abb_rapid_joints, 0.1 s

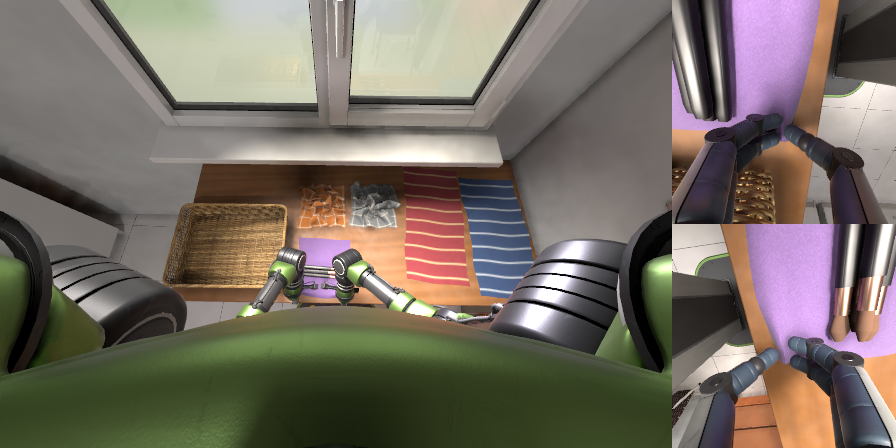R joints -46 -12 79 29 -94 45, 189 -32 21, 0 0 -100, 100 -8 0, 11, tips 0 -15 145, 12 13 146, -12 13 146. L joints -23 -19 85 12 -103 17, 200 147 22, 0 1 -100, -100 8 0, 2, tips 0 9 142, 12 -10 145, -12 -11 144. Torso joints 798. Base. Head 0 69. Camera 87 0 1027, 36 0 -93, 0 -100 0
T_ROB_R: MoveAbsJ [-45.7,-12.1,78.7,29.5,-94.5,45.0], vmax, fine, tool0;
T_ROB_R: g_MoveTo 11.0;
T_ROB_R: Set_thumb [0.0,-15.0,144.7];
T_ROB_R: Set_index [11.5,12.9,146.0];
T_ROB_R: Set_middle [-11.5,13.2,146.1];
T_ROB_L: MoveAbsJ [-23.1,-19.4,84.5,11.8,-103.2,17.5], vmax, fine, tool0;
T_ROB_L: g_MoveTo 2.3;
T_ROB_L: Set_thumb [0.0,8.6,142.4];
T_ROB_L: Set_index [11.5,-10.5,144.5];
T_ROB_L: Set_middle [-11.5,-11.2,144.4];
Set_torso [797.6];
Set_base [0.0,0.0,0.0];
Set_head [0.0,68.7];

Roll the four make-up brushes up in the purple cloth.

T_ROB_R: MoveAbsJ [-45.8,-11.9,78.1,29.5,-94.0,44.9], vmax, fine, tool0;
T_ROB_R: g_MoveTo 13.8;
T_ROB_R: Set_thumb [0.0,-16.5,145.6];
T_ROB_R: Set_index [11.5,15.3,147.1];
T_ROB_R: Set_middle [-11.5,14.6,147.2];
T_ROB_L: MoveAbsJ [-23.3,-19.4,84.2,11.9,-102.8,17.5], vmax, fine, tool0;
T_ROB_L: g_MoveTo 13.7;
T_ROB_L: Set_thumb [0.0,16.0,145.0];
T_ROB_L: Set_index [11.5,-14.7,146.6];
T_ROB_L: Set_middle [-11.5,-15.1,146.5];
Set_base [0.1,0.0,0.0];
